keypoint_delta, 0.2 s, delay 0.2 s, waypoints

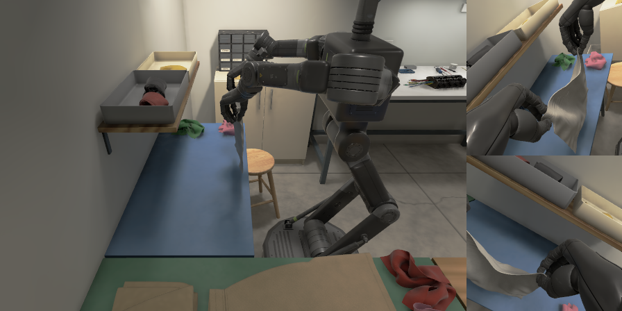R 13 436 1110, -3 98 -20, -100 -3 -1, 0, tips 16 42 123, 21 55 125, 4 50 125, -13 48 122, -28 50 109. L 16 437 908, 9 98 16, 76 4 -65, 0, tips 15 -43 123, 21 -55 126, 4 -54 125, -13 -49 122, -28 -51 109. Base. Camera 1538, 0 55 84, 100 0 0

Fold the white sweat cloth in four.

R503506502504499498504500498t501510496i500494498m500497498r500500500l500500500 L506506499500499505497499500t501489496i499509497m500501499r500500500l500500500 B500500500
